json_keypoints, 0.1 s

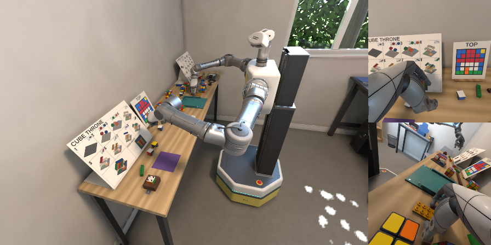R 552 -308 6, -12 0 -99, 1 100 0, 27, tips 15 20 122, 17 80 123, 7 47 81, -11 43 72. L 599 431 163, 16 -47 -87, -94 -34 1, 25, tips 14 -22 134, 16 -79 136, 7 -47 80, -11 -43 71. Base. Camera 167 1149 711, 29 -77 -56, -95 -30 -7
{"right": {"points": [567.2, -307.9, 124.6, 552.1, -331.3, 5.6, 552.7, -284.3, 5.6], "thumb": [14.7, 20.5, 122.2], "index": [16.8, 80.4, 123.5], "middle": [6.6, 46.9, 80.6], "ring": [-10.8, 43.1, 71.6]}, "left": {"points": [579.9, 486.9, 267.4, 578.0, 423.1, 163.3, 620.4, 438.5, 162.9], "thumb": [13.9, -21.9, 133.9], "index": [16.0, -79.2, 135.6], "middle": [7.1, -47.2, 79.5], "ring": [-10.9, -43.1, 71.0]}, "base": [0.0, 0.0, 0.000]}

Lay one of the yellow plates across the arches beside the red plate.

{"right": {"points": [567.4, -308.0, 124.9, 552.3, -329.9, 5.9, 552.9, -285.9, 5.8], "thumb": [14.7, 23.5, 122.2], "index": [16.8, 77.4, 123.5], "middle": [6.6, 46.2, 80.2], "ring": [-10.8, 43.0, 71.6]}, "left": {"points": [580.0, 486.9, 267.4, 578.1, 423.1, 163.3, 620.5, 438.4, 162.9], "thumb": [13.8, -21.3, 133.8], "index": [15.9, -78.9, 135.6], "middle": [7.0, -47.5, 79.3], "ring": [-10.9, -43.1, 71.1]}, "base": [-0.1, 0.2, 0.000]}
